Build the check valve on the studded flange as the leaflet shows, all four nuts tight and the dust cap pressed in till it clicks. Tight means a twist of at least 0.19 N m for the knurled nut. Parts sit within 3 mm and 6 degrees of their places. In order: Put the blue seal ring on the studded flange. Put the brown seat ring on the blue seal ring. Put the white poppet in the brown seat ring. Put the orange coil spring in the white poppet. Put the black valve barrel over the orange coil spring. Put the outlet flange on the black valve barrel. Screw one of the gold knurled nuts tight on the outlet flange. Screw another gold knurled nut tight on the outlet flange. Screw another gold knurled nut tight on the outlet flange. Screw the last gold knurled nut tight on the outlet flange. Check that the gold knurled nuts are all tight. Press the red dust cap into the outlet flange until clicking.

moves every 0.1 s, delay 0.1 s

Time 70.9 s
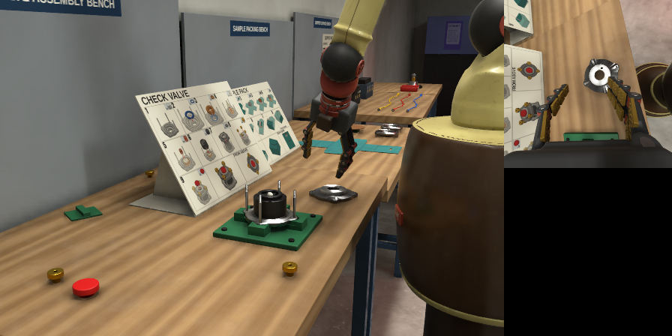C515 R546576535499592539579525444085e586416494

R510507512482506501500
R509507510485506501500
R508507508487506501500
R507506506489505500500
R505505504492504500500e480498530
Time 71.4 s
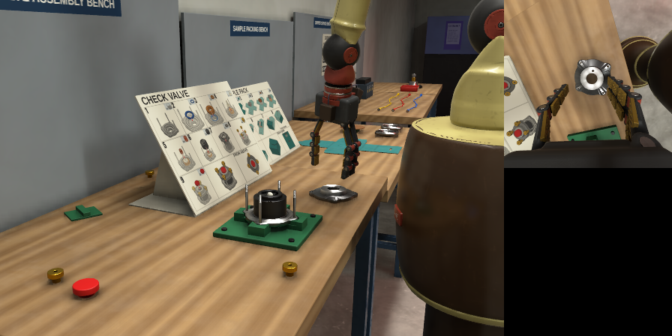C515 R549579539499599514572510432085e572410515

R504504504494504500500
R504503503494504500500
R504506502495505500500
R502509502496506500500
R502508501496507501500
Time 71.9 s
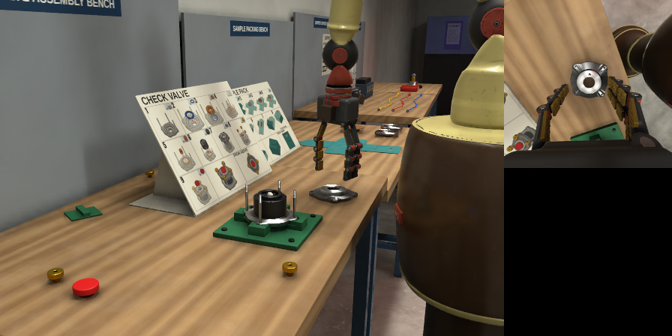C515 R551583542500600503566502425085e564411529

R503505500497505501500
hold
hold
hold
hold
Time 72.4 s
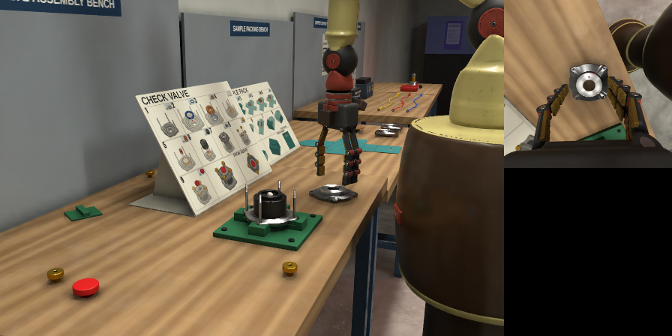C515 R551585542500600501562501422085e562412532

hold
hold
hold
R501498498
R501498497
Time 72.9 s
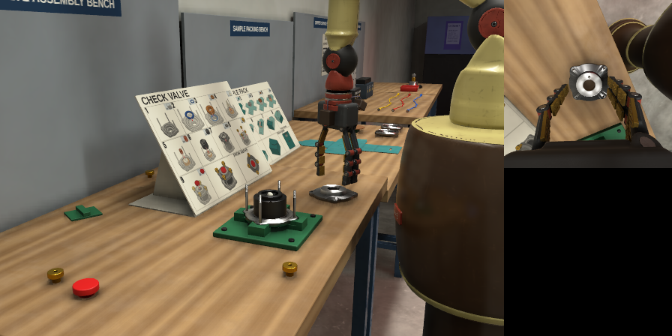C515 R551585542500600501562500422085e562412532

hold
hold
R501499499
R500503497
R498507495
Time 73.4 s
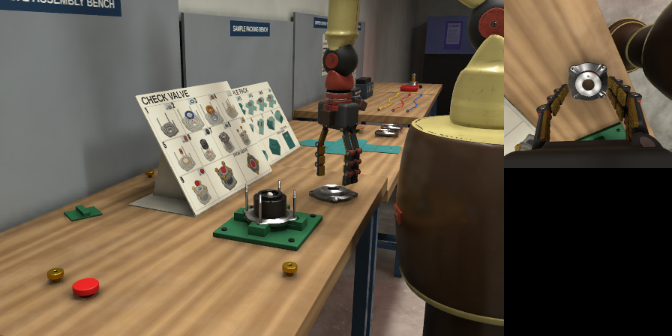C515 R551585542500600500562500422085e562413532

R498509495
R499508497e493510503
R501509499
R502509499
R501505499
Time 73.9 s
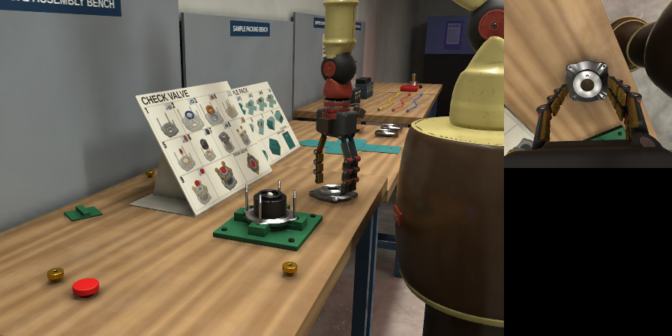C515 R551591540500600500562500422085e558418535

R501501499
Re505502494
R501499499500500500468
R501499499
hold
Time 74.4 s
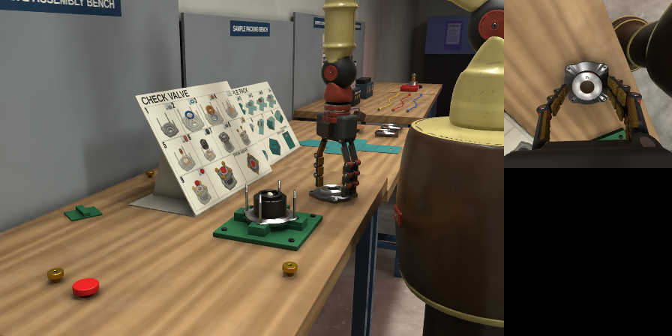C515 R550592540500600500562500422085e557419535

R501498499
hold
hold
hold
hold
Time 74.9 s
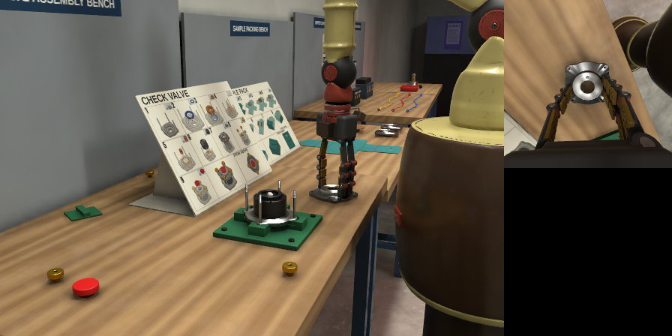C515 R550592540500600500562500422062e557418535

hold
hold
hold
hold
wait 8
R500494498502502500500
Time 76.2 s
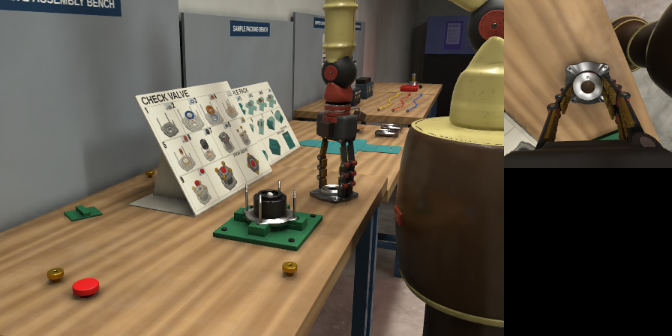C515 R551592540500600500562500422062e557418535

R500489496503505500500
R499483493505507499500
R499480490506508499500e540493444
R497475486507512499500e503481466
R494467478508518500500e506474452
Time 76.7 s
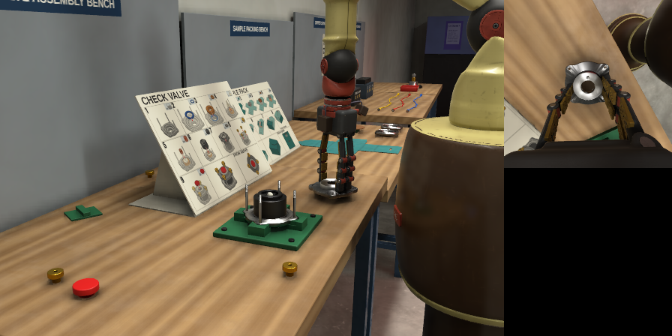C515 R549584538500600508550507414062e559413527

R491461469509526501500e509470442
R484460464508533504500e513471441
R478462459504538506500e514473446
R471467459500540507500e512480456
R466474460497542507500e509488466
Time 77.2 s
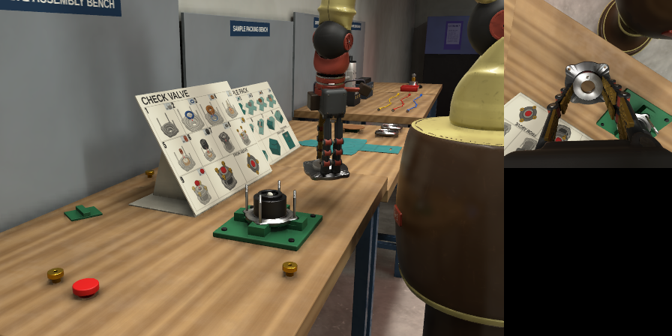C515 R541570523502599517503517401062e564400502

R459477457494546507500e507493471
R456480454492547506500
R456483453492545505500e495501476
R459488455493543504500
R464497458493540503500e513526484
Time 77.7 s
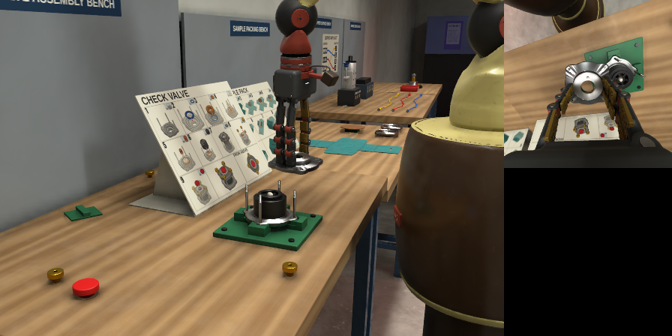C515 R518561498502600509425508434062e562398488

R470504466491534503500
R480509473489530502500e516534496
R484506483490521501500e534542500
R497506493489512498500e537542507
Re531531508
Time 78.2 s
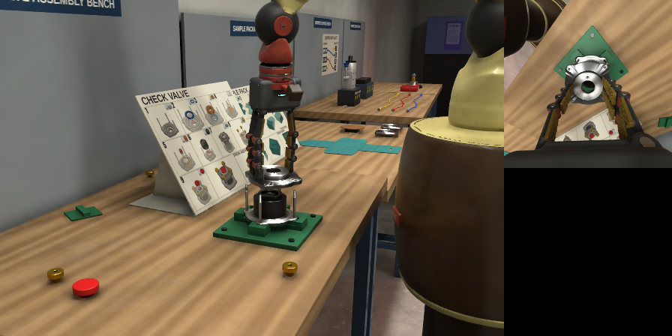C515 R510566489498599510408502460062e563404482

Re519526510
Re513521511
R496498499e512519512
Re513519512
R500497499e513518511
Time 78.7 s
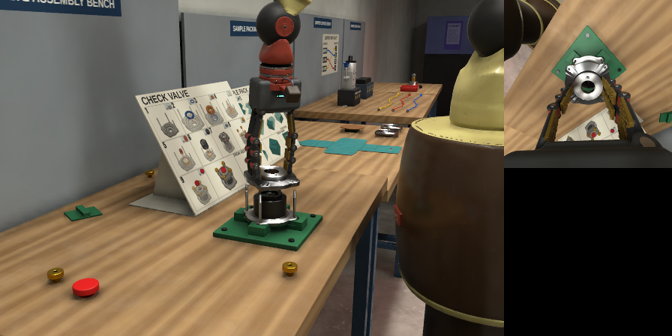C515 R510566489498599510407502462062e564406482

Re513519511
Re512519511
Re512519511
Re512519511
Re466487502
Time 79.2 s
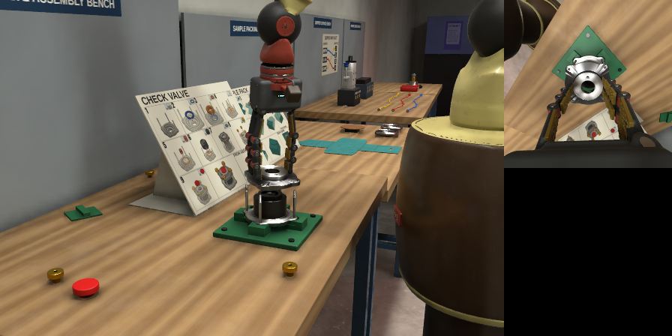C515 R510566489497599510407501462062e564406482

Re460484502
Re506516512
R504507500e524529511
R501493501491500497500e547528509
R502483501e550523509
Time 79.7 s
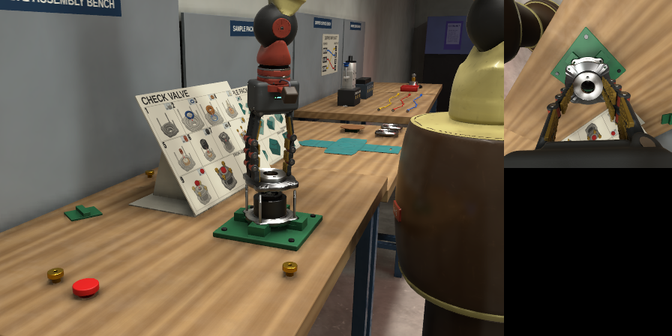C515 R509566488498600508407501464062e554401483

R503480501e547520509
R501479501e546518509
R499479501e545517509
Re546516509
Re547515509
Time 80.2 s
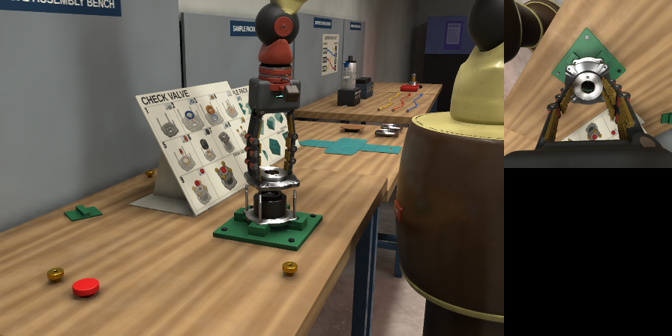C515 R510566488498600508407501464062e554402483

Re547515509
Re547515509
Re547516509
Re546516509
Re546516509
Re528486516
Re528486516
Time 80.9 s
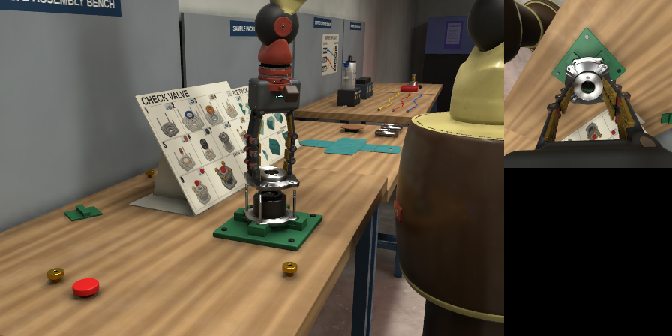C515 R510566488498600508407501464062e554401483

R499477502e547515510
R493476505491500499500e547515511
R486474508491500502500e547515513
R477473510490501505500e548515514
R465470512490501510500e548515515
R454470510488500514500e543516516
R457478506487499514500e523515515
R455481502486498514500
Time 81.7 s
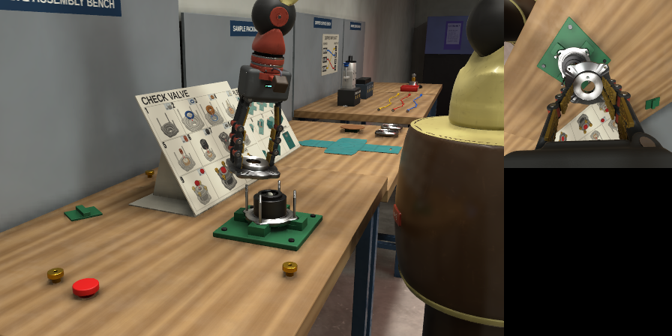C515 R497559491481598507408485465062e565402484

R456483499486497514500e514518513
R454484495485497517500
R462482491484496516500e523524511
R465476482482495515500
R477485472480494510500
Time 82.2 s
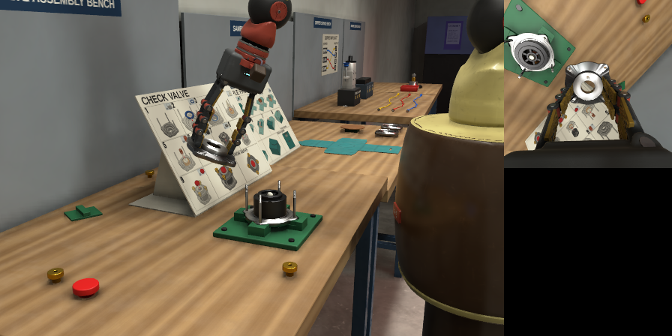C515 R477553492456590502415459467061e564402486

R486479462477493507500
R507492458477493499500
R524503461480493491500
R535508470486495486500
R534509484493497486500
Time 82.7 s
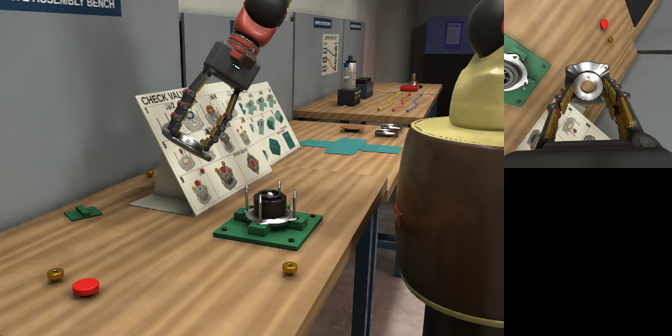C515 R476549478456586476418450472062e573408487

R528506493497497488500
R529507498499497488500
R530507502501498488500
R532507507502498488500
R531506511504498488500
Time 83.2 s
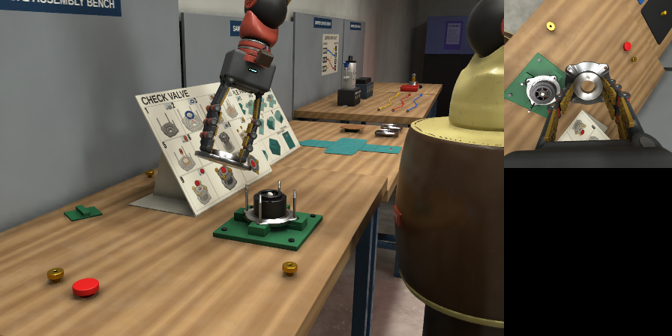C515 R492555476479594473409471469062e569405488

R529505516506499488500
R527505518508499489500
R527504518508499489500
R524502517507499491500
R517500516507499494500
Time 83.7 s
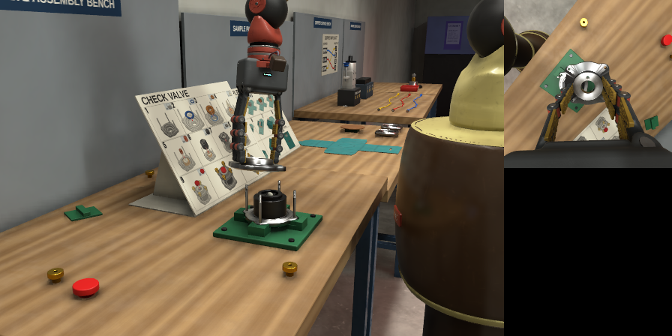C515 R505558483498599484407492465062e567403488

R510498514506499496500
R505498511504500498500
R502498508503500499500
hold
Re516513497
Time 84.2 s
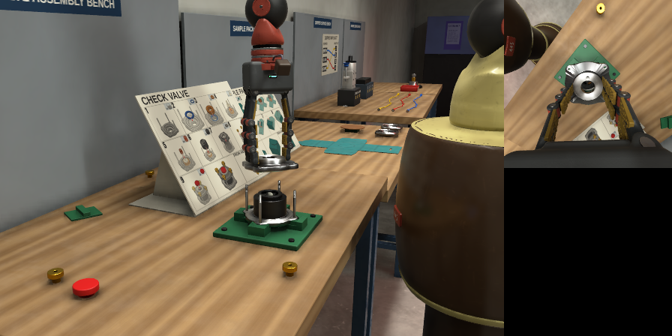C515 R508559489503600492407500464062e566403488

Re517513498
Re517513498
Re517513498
Re517513498
Re517513498
Re517513498
Re517513498
Re517513498
Re517513498
Re517513498
Re517513498
R502497502
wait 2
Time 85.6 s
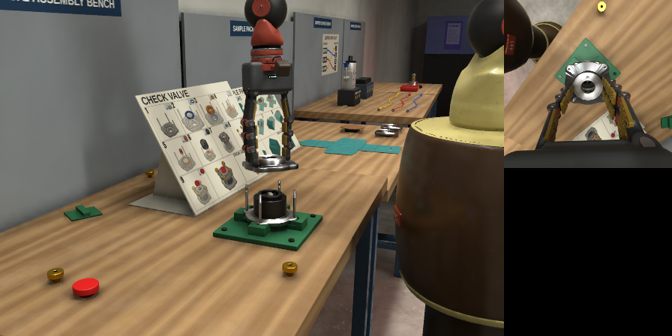C515 R508559489503600492407500464062e566403488

Re517513499
R501496501
Re517513498
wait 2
R502503500502500501500
R502511499504500502500
R503515499505500502500
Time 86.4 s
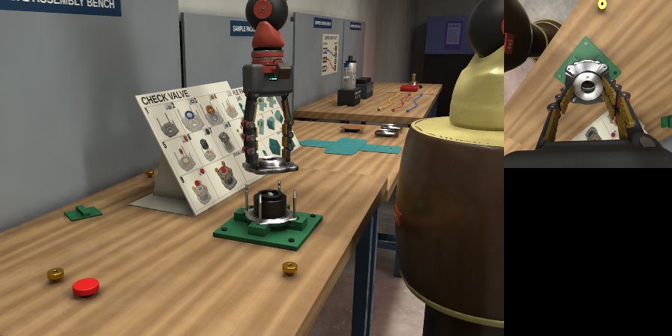C515 R509563489501600496407500464062e564404487

R502512499504500501500
R502505499502500501500
R502499500
hold
hold
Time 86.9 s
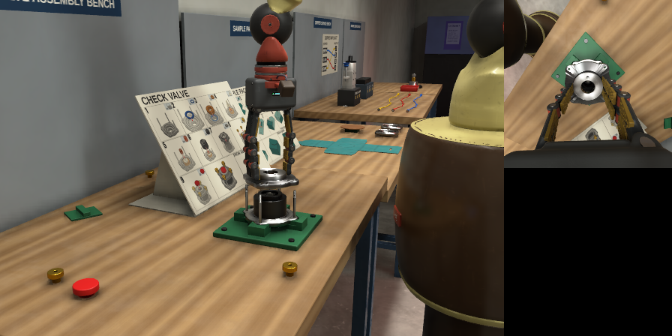C515 R509566489500600499407500464062e562406486

hold
hold
R500502501501500499500
R501507502501501499500
R501508502
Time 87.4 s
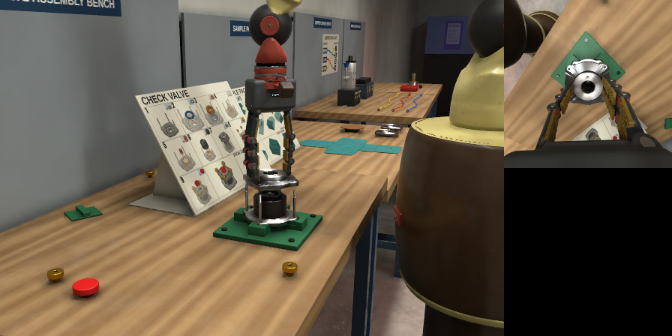C515 R509569489501600500406501465062e560408486

R501505501
R501504501
R502505501
R501505501
R501504501
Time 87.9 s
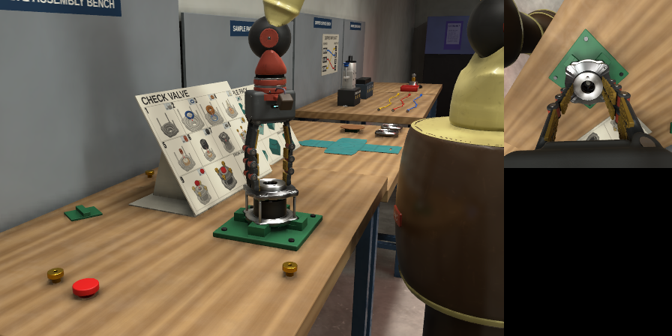C515 R509573489501600500406501465062e556410486

R501501501
hold
hold
R502500501500500500510
hold
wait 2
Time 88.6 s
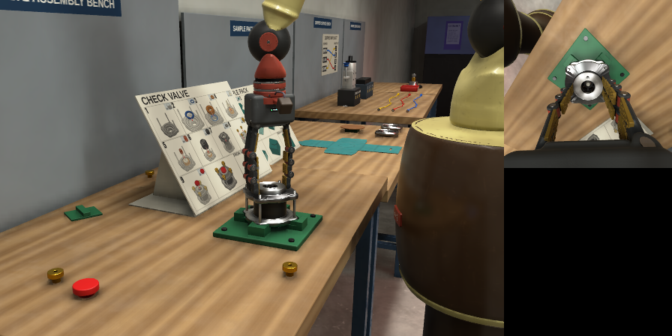C515 R509574489501600500406501465062e555411486

hold
R501500501
hold
hold
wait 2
R502488501500496500500
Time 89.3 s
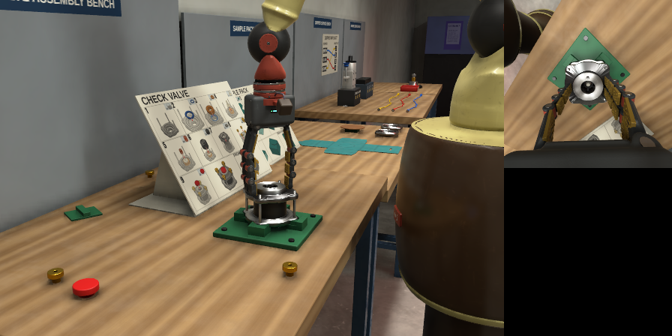C515 R509575489501600500406501465072e555412486

R501479501500490500500
R498478499502479502500
R494484497506469503500
R486490492512466505500
R479494488518469507500
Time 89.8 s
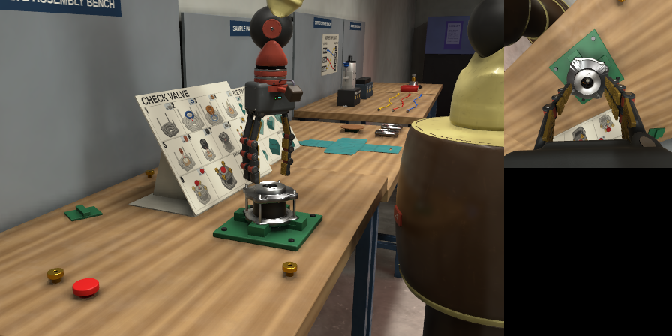C515 R507567488497600506424502435072e561407482

R476497486521474508500
R475497485522477508500
R473497484524478507500
R470497483526477506500
R465498480529473503500
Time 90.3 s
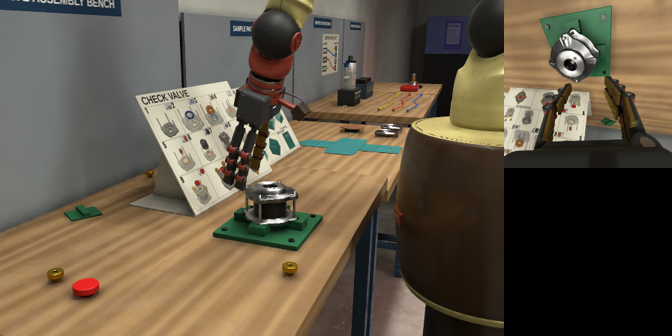C515 R492566480474587541463530412072e561415466

R461499478530470499496
R459500476530468493500
R460501475529468487490
R461502475527468482500
R462502476524468479483
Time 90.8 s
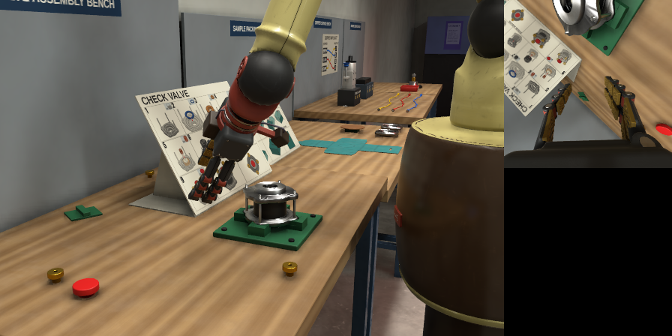C515 R473567468458568560513570430071e549430449

R463503477522468477500
R463504477520468475487
R463505477517468473500
R463505477513469472495
R465506478509471473500
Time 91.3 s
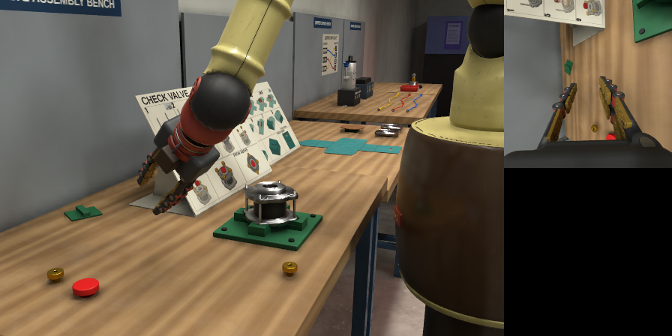C515 R450570454454568557577562487046e538438443

R468506479505472474500e482514502
R471506480501474476500e482514506
R473506482498476477500
R475506483494478478500
R477508484491479478500
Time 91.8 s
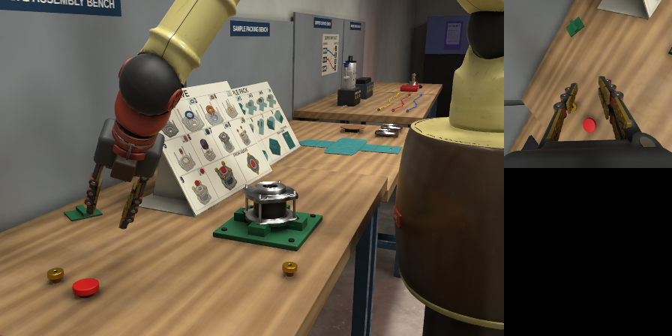C515 R436574444465583542593527525046e529443446

R477508485489479479500
R478508485488478479500
R479509484487475480500
R480511484486471481500
R483513487488468485500
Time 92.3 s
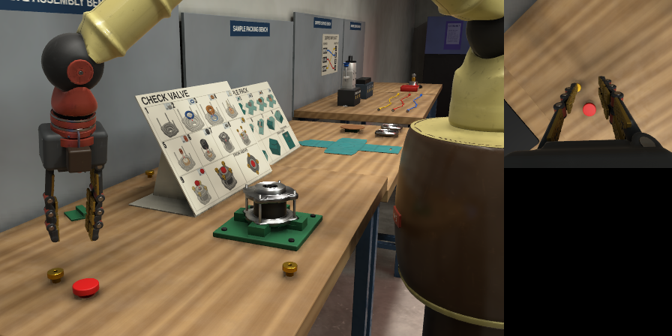C515 R423579435488598515581501559046e516458452

R488513491490467489500
R495510495494472494500
R500507498496479497500
R502502500498489499500
R502500502499496500500
